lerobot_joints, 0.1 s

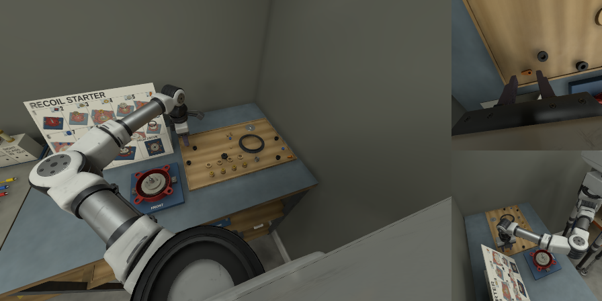R joints -45 92 91 94 88 88 44, 785 -16 45, 1 -1 -100, -100 4 -1, 39. Torso joints 644. Base. Camera 243 -25 571, 61 -21 -76, -32 -95 0
{"j1.pos": -45.5, "j2.pos": 91.9, "j3.pos": 91.1, "j4.pos": 94.0, "j5.pos": 88.4, "j6.pos": 87.9, "j7.pos": 43.9, "grip.pos": 35, "t1.pos": 643.5, "forward.pos": 0.0, "left.pos": 0.0, "turn_left.pos": 0.0}

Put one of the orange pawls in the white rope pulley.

{"j1.pos": -45.5, "j2.pos": 91.6, "j3.pos": 91.3, "j4.pos": 94.0, "j5.pos": 88.6, "j6.pos": 87.6, "j7.pos": 43.9, "grip.pos": 35, "t1.pos": 643.6, "forward.pos": -0.2, "left.pos": 0.3, "turn_left.pos": 0.0}
